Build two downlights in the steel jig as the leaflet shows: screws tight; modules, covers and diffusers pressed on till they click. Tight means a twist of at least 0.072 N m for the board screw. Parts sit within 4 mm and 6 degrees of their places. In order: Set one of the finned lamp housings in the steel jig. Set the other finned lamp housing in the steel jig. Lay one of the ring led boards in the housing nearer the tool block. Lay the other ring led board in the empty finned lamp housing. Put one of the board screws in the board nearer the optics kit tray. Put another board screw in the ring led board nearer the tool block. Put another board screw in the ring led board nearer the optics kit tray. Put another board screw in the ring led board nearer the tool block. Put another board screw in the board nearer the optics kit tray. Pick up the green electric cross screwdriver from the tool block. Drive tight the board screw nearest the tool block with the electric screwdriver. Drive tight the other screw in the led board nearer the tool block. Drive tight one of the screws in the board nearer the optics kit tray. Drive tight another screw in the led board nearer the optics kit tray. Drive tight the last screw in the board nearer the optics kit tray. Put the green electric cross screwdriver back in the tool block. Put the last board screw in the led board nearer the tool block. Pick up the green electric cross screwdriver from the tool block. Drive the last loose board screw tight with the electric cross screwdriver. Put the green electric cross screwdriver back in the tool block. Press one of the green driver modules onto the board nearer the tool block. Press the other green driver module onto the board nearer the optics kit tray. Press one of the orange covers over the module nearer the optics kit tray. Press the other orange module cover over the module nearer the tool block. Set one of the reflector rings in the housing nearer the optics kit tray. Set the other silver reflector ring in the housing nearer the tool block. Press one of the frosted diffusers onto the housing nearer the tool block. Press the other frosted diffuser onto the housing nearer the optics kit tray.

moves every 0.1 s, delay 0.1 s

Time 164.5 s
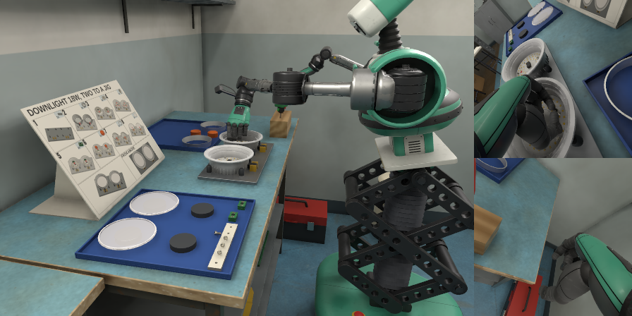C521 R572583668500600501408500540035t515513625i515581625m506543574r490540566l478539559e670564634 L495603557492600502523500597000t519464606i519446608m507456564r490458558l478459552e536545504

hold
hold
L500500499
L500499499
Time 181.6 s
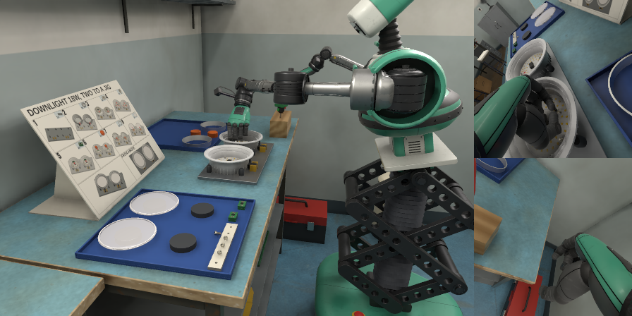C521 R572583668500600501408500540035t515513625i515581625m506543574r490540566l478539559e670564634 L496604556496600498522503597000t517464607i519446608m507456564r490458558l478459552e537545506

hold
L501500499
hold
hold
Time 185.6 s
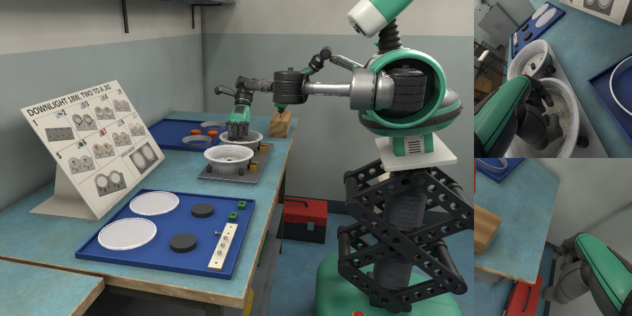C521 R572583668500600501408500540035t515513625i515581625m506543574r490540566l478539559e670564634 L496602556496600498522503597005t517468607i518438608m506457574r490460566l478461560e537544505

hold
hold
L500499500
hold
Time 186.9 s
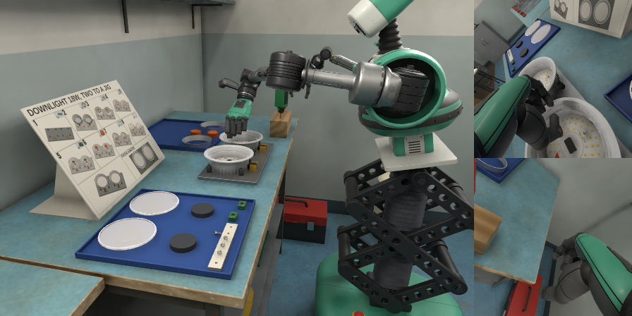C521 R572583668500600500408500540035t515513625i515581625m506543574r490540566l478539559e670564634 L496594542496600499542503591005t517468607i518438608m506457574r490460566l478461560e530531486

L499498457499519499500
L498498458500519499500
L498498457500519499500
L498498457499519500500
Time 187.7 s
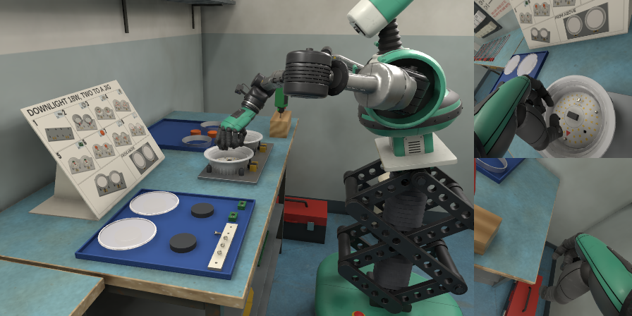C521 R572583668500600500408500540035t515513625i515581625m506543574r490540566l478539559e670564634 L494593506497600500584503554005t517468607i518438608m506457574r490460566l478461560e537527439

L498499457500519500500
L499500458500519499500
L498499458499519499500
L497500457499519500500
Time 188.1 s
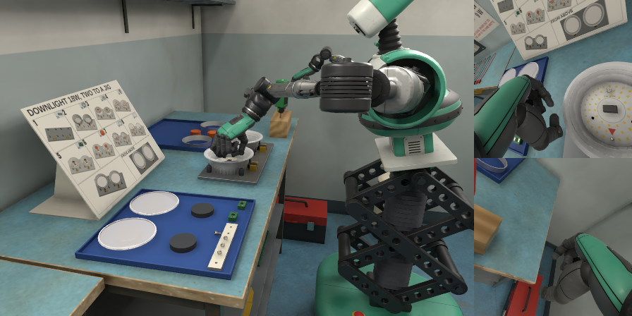C521 R572583668500600500408500540035t515513625i515581625m506543574r490540566l478539559e670564634 L493593490497600500595503532005t517468607i518438608m506457574r490460566l478461560e553531417

L498500457500519500500
L498500457500519500500
L498500457500519500500
L497501457500519500500
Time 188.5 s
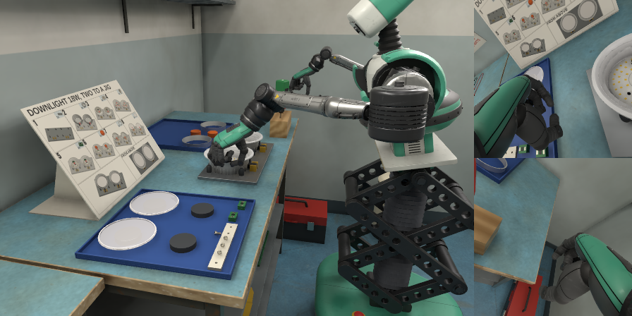C521 R572583668500600501408500540035t515513625i515581625m506543574r490540566l478539559e670564634 L492592470498600501600502501005t517468607i518438608m506457574r490460566l478461560e572539404

L497501457500519499500
L498502457500520499500
L498503458500520500500e522512497
L498504458500519500500
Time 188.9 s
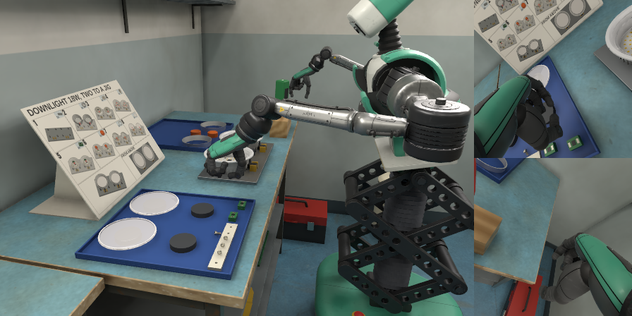C521 R572583668500600501408500540035t515513625i515581625m506543574r490540566l478539559e670564634 L491593455499600501597502478005t517468607i518438608m506457574r490460566l478461560e587545400

L497504458500519500500
L498505457499520500500
L497505458499520500500
L498506458499520499500
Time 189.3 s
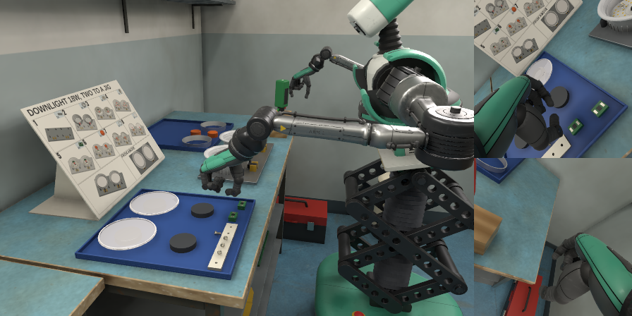C521 R572583668500600501408500540035t515513625i515581625m506543574r490540566l478539559e670564634 L490595435499600501586501448005t517468607i518438608m506457574r490460566l478461560e591547399

L498506458500520499500
L497505458500519500500
L497505459500519500500
L498506460499519500500
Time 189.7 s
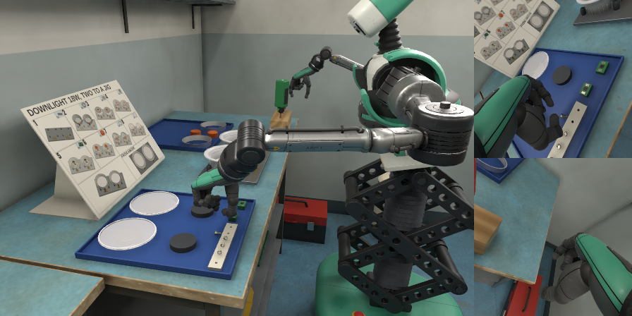C521 R572583668500600501408500540035t515513625i515581625m506543574r490540566l478539559e670564634 L489597417500600501568501427005t517468607i518438608m506457574r490460566l478461560e586545400

L498506461499518500500
L498509469499514500500
L498510478499510500500
L499507488499506500500
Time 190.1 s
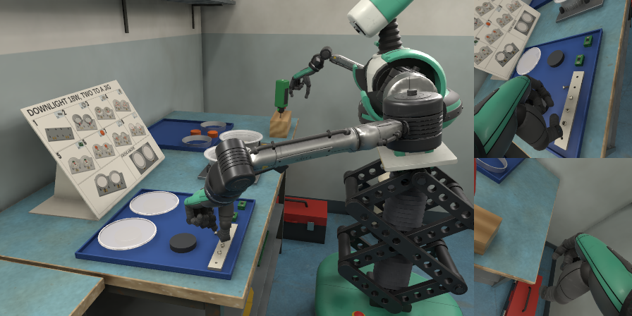C521 R572583668500600501408500540035t515513625i515581625m506543574r490540566l478539559e670564634 L488600401500600501548501412005t517468607i518438608m506457574r490460566l478461560e575541403

hold
hold
L501500500
hold
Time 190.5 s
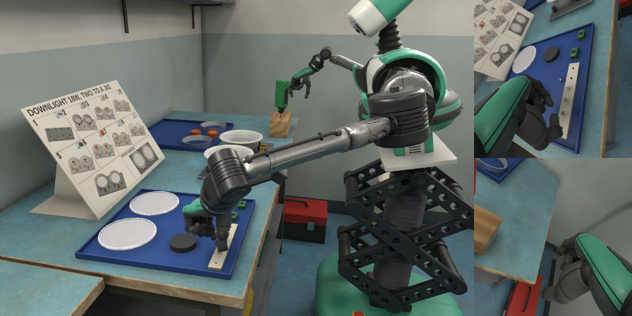C521 R572583668500600501408500540035t515513625i515581625m506543574r490540566l478539559e670564634 L488602398500600500543500410005t517468607i518438608m506457574r490460566l478461560e571540405

L500501500
L501505501
L503510502
L504512501
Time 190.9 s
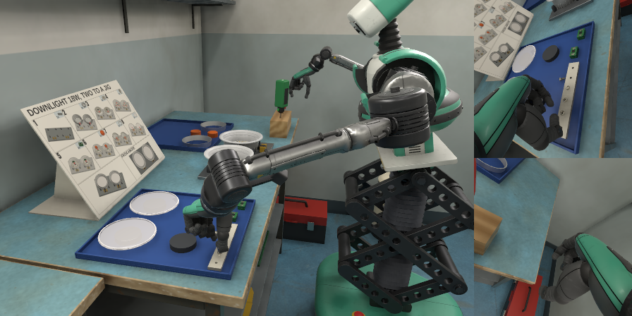C521 R572583668500600501408500540035t515513625i515581625m506543574r490540566l478539559e670564634 L488603398500600500543500410005t517468607i518438608m506457574r490460566l478461560e571540405

L502512500500499500500
L501510500
L500508501
hold
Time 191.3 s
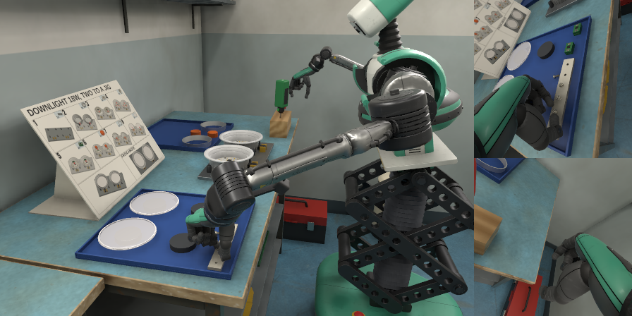C521 R572583668500600501408500540035t515513625i515581625m506543574r490540566l478539559e670564634 L489608399500600500544500410005t517468607i518438608m506457574r490460566l478461560e571541404

hold
hold
hold
L500500500
L500501500
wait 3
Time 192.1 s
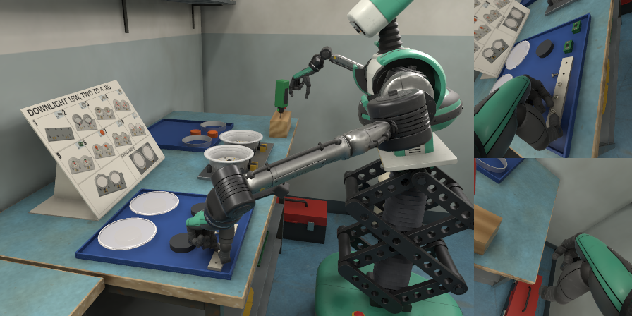C521 R572583668500600501408500540035t515513625i515581625m506543574r490540566l478539559e670564634 L489609399500600500544500410005t517468607i518439608m506457574r490460566l478461560e571541405

L500499500
L501499499
L501498499
hold
L500497500
L500497500
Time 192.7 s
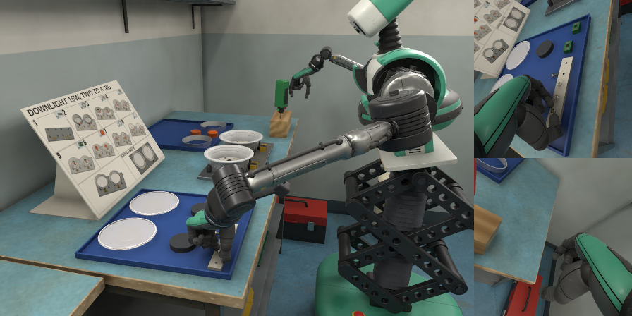C521 R572583668500600501408500540035t515513625i515581625m506543574r490540566l478539559e670564634 L489609399500600500544500410005t517468607i518438608m506457574r490460566l478461560e571541404

hold
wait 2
L500499500
hold
L500498500
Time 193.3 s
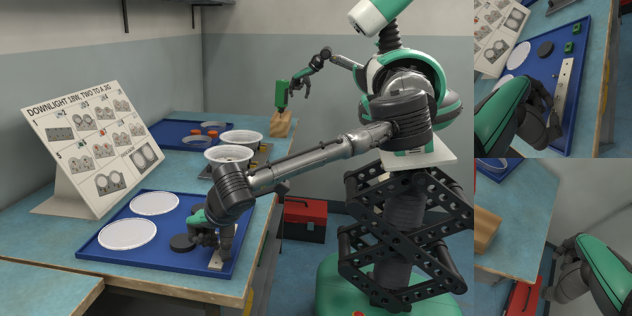C521 R572583668500600501408500540035t515513625i515581625m506543574r490540566l478539559e670564634 L489608399500600500544500410005t517468607i518438608m506457574r490460566l478461560e572541404

hold
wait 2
Lt500495500i500505500
hold
Li500505500
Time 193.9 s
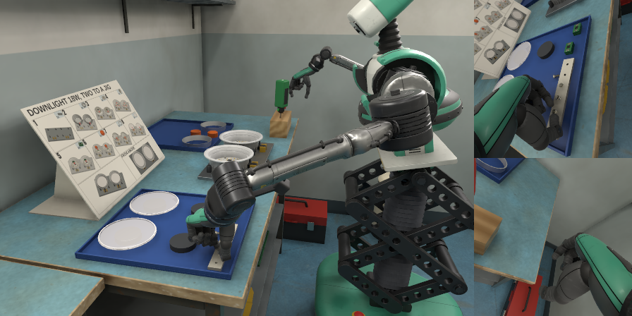C521 R572583668500600501408500540035t515513625i515581625m506543574r490540566l478539559e670564634 L489608399500600500544500410004t517467607i518439608m506457574r490460566l478461560e572541404

Li501506500
hold
Li501505499
Lt501500498i500502498
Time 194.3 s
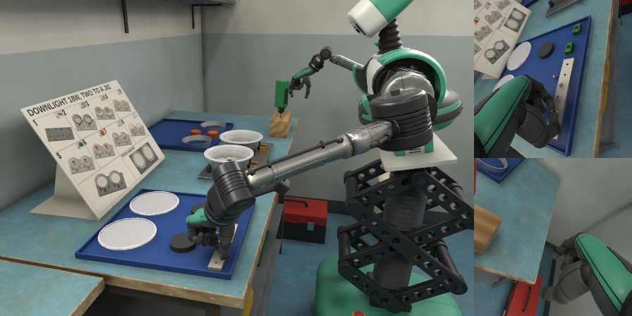C521 R572583668500600501408500540035t515513625i515581625m506543574r490540566l478539559e670564634 L489608399500600500544500410000t517464607i519445609m506457574r490460566l478461560e572541404

Lt501498497i501503497m500500497r500500497l501500497
Lt501497497
Lt501495498i501504499m500500497r500500497
Lt500495498i500504499m500500497r500500497l501499497
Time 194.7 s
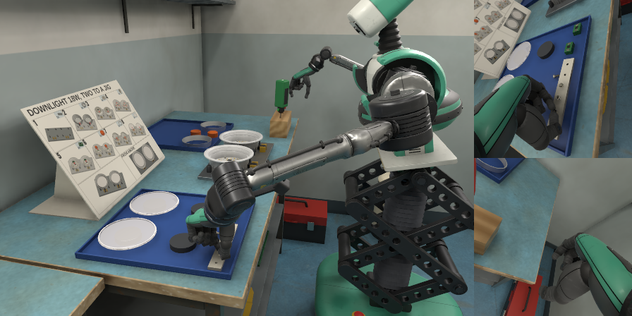C521 R572583668500600501408500540035t515513625i515581625m506543574r490540566l478539559e670564634 L489608399500600500544500410000t518465606i519446608m506456573r490460565l479461558e572541404

Lm500500497
Lm500500497r500500497
Lm500500497r500499497l500500498
L500499499
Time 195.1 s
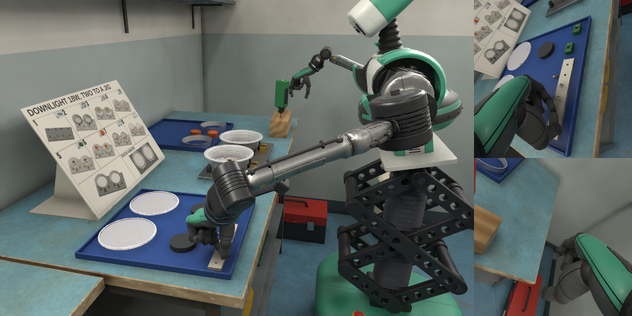C521 R572583668500600501408500540035t515513625i515581625m506543574r490540566l478539559e670564634 L489608399500600500544500410000t517464607i519446609m506456569r490460561l479460555e572541404

L500498499m500500497l500499498
hold
L501498500i501505497m500499498r500499499
hold
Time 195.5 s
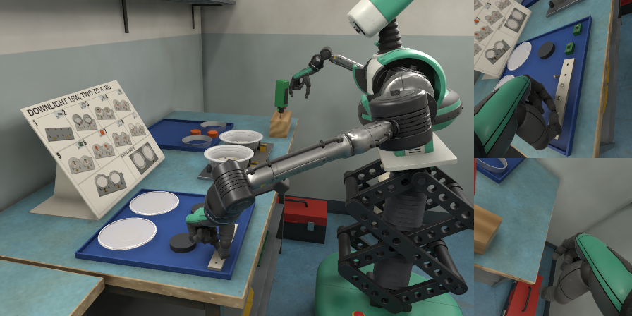C521 R572583668500600501408500540035t515513625i515581625m506543574r490540566l478539559e670564634 L489607399500600500544500410000t517464607i519446609m506456565r490459558l479459553e572541404

hold
hold
L500499500
hold
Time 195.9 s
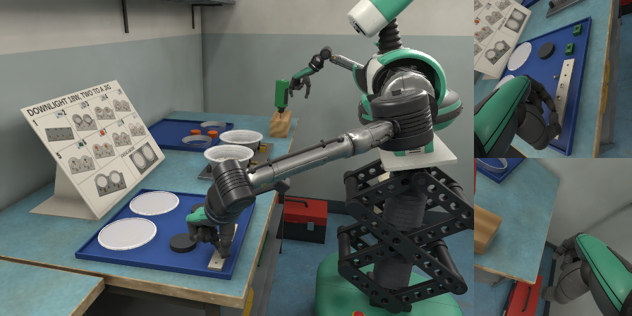C521 R572583668500600501408500540035t515513625i515581625m506543574r490540566l478539559e670564634 L489607399500600500544500410000t517464607i519446609m506455564r490458558l479459552e572541404

L500498500
hold
L500498500
L500497500
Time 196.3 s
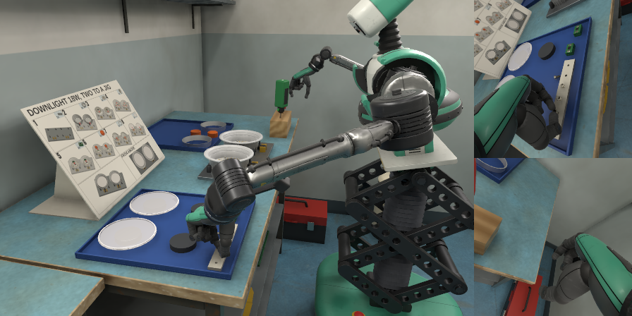C521 R572583668500600501408500540035t515513625i515581625m506543574r490540566l478539559e670564634 L489607399500600500544500410000t517464607i519446609m506455564r490458558l479459552e572541404

L500496500
L500495500
L500494500
L500493501
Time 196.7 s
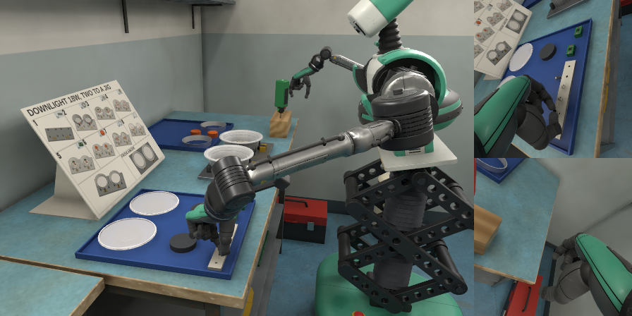C521 R572583668500600501408500540035t515513625i515581625m506543574r490540566l478539559e670564634 L489606399500600500544500410000t517464607i519446609m506455564r490458558l479459552e572541404

L501491504
L501490507
L501491513500499500500
L501492519500498499500
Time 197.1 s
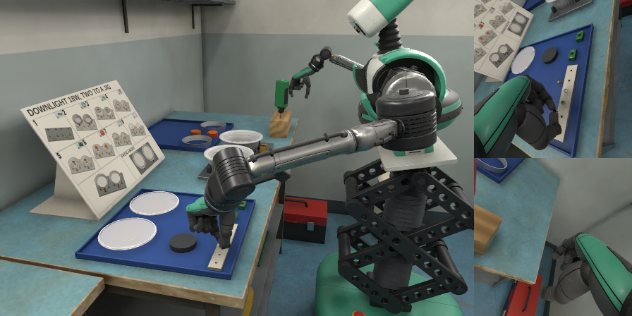C521 R572583668500600501408500540035t515513625i515581625m506543574r490540566l478539559e670564634 L489602400500600500544500410000t517464607i519446609m506455564r490458558l479459552e574541403

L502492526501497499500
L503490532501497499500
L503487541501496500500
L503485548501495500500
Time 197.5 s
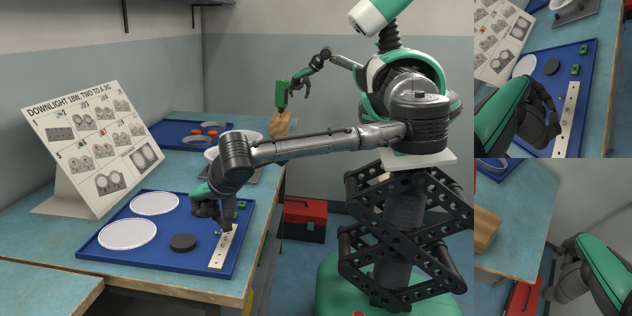C521 R572583668500600501408500540035t515513625i515581625m506543574r490540566l478539559e670564634 L490598411501600501547500412000t517464607i519446609m506455564r490458558l479459552e579542401

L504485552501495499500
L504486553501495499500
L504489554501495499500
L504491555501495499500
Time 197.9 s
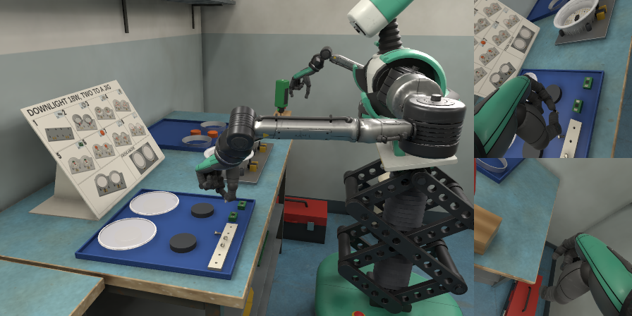C521 R572583668500600501408500540035t515513625i515581625m506543574r490540566l478539559e670564634 L491592432502600501554500416000t517464607i519446609m506455564r490458558l479459552e583543400

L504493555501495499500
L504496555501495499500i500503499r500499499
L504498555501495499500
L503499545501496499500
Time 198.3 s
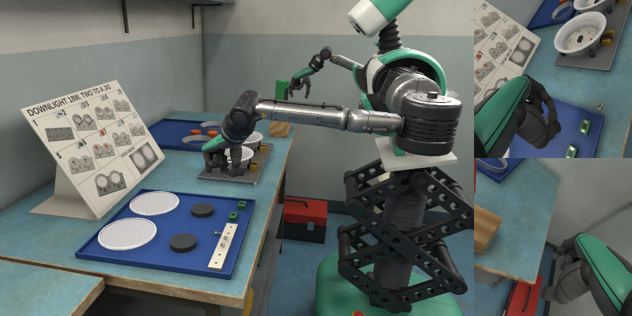C521 R572583668500600501408500540035t515513625i515581625m506543574r490540566l478539559e670564634 L493590452503600502559500419000t518461605i519449607m506456564r490458558l479459552e581542401

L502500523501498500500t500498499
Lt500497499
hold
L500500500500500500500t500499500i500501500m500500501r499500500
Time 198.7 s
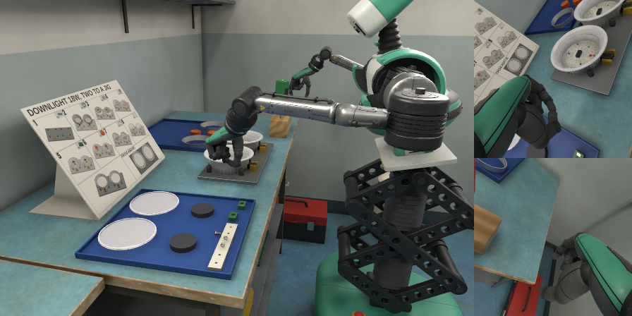C521 R572583668500600501408500540035t515513625i515581625m506543574r490540566l478539559e670564634 L494590467504600503562500422000t517461605i519450607m506456564r490457557l479459552e577541402

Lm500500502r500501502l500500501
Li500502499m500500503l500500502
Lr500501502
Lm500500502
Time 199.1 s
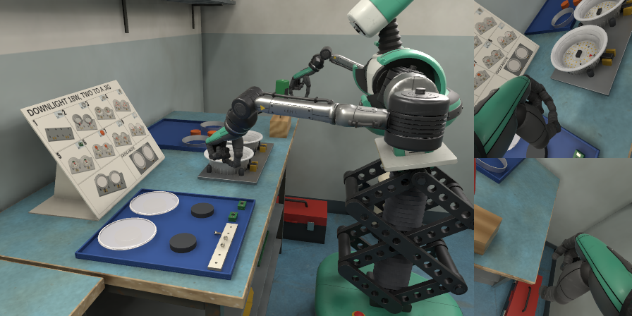C521 R572583668500600501408500540035t515513625i515581625m506543574r490540566l478539559e670564634 L494590467504600503562500422000t517461606i519449607m506456565r490458558l479459553e577541402

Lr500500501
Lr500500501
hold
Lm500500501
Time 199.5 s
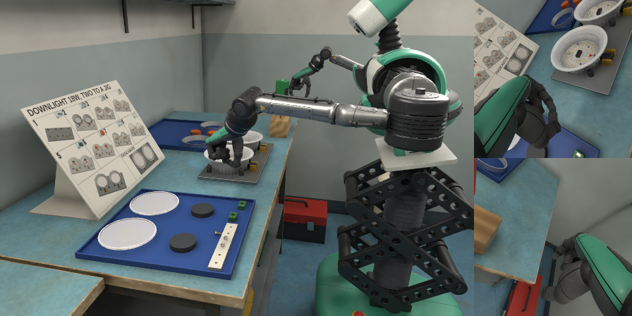C521 R572583668500600501408500540035t515513625i515581625m506543574r490540566l478539559e670564634 L494590467504600503562500422000t517461606i519449607m506456567r490459560l478459554e577541402

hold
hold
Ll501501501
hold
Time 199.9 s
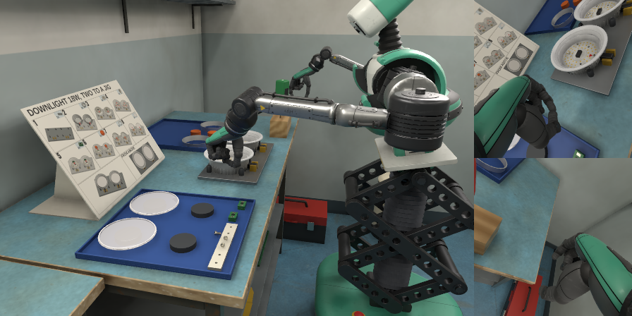C521 R572583668500600501408500540035t515513625i515581625m506543574r490540566l478539559e670564634 L494590467504600503562500422000t517461606i519449607m506456568r490459560l478459554e577541402

L500500497
L500501488500501500500t501501500i500498500m500500502r500500502l500500501
L499503476500503501500t500504501i499493501m500501504r500501503l500500502
L498506464500504501500t500506501i499490501m500500505r500501505
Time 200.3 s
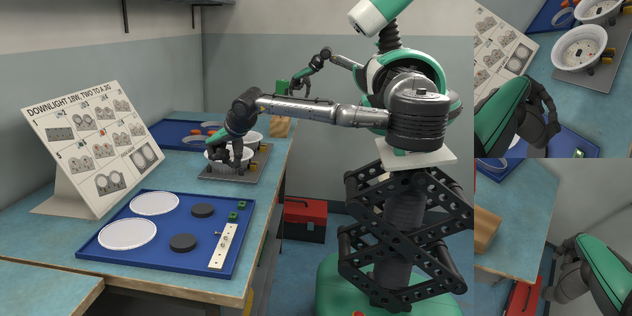C521 R572583668500600501408500540035t515513625i515581625m506543574r490540566l478539559e670564634 L494590466504600503562500422000t517461606i519449607m506456568r490459561l479460555e578541402

L498507455499504501500i499491501m500501504r500501503l500500502
L497508451499505501500i499495500m500500502r500500502l500500502
L497508450499505501500m500500501r500500501
L497508449499505500500
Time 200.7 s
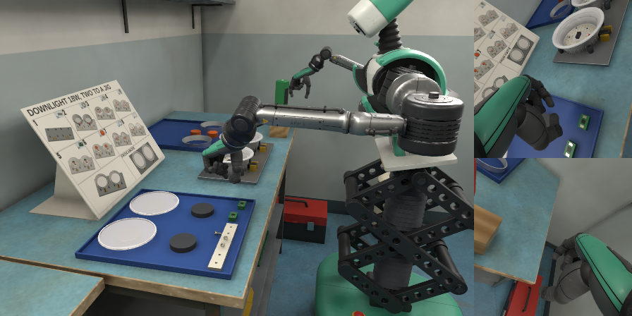C521 R572583668500600501408500540035t515513625i515581625m506543574r490540566l478539559e670564634 L493592450503600502558500418004t517467607i518440608m506457573r490460565l479460557e583542400

L497508449499505500500l500501501
L497508449499506501500
L497508450499506501500
L497509452499505501500
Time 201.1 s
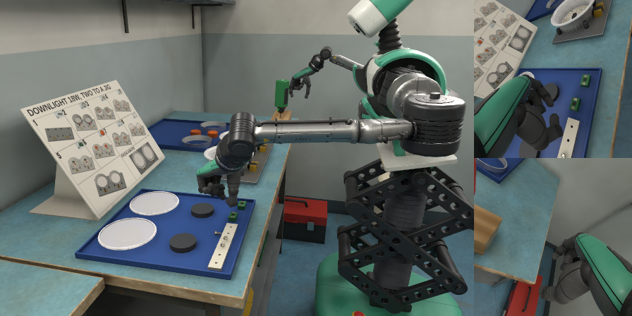C521 R572583668500600501408500540035t515513625i515581625m506543574r490540566l478539559e670564634 L492596426501600501550500414005t517468607i518439608m506457574r490460566l478461559e583542400

L497509457499504501500
L498511467499503501500
L499511477499502501500
L500507488
